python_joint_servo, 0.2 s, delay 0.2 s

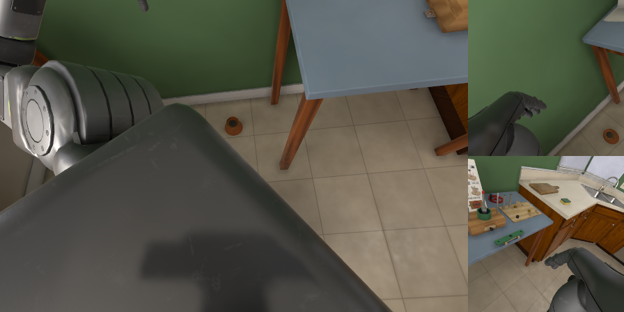R joints 136 62 -90 116 -89 87 -105, 447 -235 1132, 7 25 -97, 97 -26 0, 96, tips 15 -12 123, 23 103 125, 7 106 126, -10 40 66, -22 39 60. L joints 134 121 -93 129 -114 98 -139, 259 548 972, 0 0 -100, -74 -67 0, 96, tips 15 11 123, 21 -104 125, 4 -104 125, -12 -105 121, -28 -103 103. Torso joints 213. Base. Head 49 66. Camera 85 44 1271, 16 31 -94, 75 -66 -9
right.servo_j([2.375, 1.082, -1.579, 2.021, -1.554, 1.523, -1.836])
right.gripper.move(0.096)
right.move_thumb(0.015, -0.012, 0.123)
right.move_index(0.023, 0.103, 0.125)
right.move_middle(0.007, 0.106, 0.126)
right.move_ring(-0.010, 0.040, 0.066)
right.move_little(-0.022, 0.039, 0.060)
left.servo_j([2.336, 2.114, -1.619, 2.256, -1.994, 1.716, -2.424])
left.gripper.move(0.096)
left.move_thumb(0.015, 0.011, 0.123)
left.move_index(0.021, -0.104, 0.125)
left.move_middle(0.004, -0.104, 0.125)
left.move_ring(-0.012, -0.105, 0.121)
left.move_little(-0.028, -0.103, 0.103)
torso.move(0.213)
base.move(0.000, 0.000, 0.000)
head.move(0.851, 1.151)

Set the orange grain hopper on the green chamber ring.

right.servo_j([2.374, 1.078, -1.580, 2.017, -1.555, 1.523, -1.837])
right.move_index(0.024, 0.106, 0.124)
right.move_middle(0.007, 0.107, 0.126)
right.move_little(-0.021, 0.039, 0.059)
left.servo_j([2.335, 2.112, -1.622, 2.254, -1.995, 1.713, -2.423])
left.move_little(-0.028, -0.102, 0.103)
base.move(-0.074, 0.091, -0.235)
head.move(0.849, 1.150)
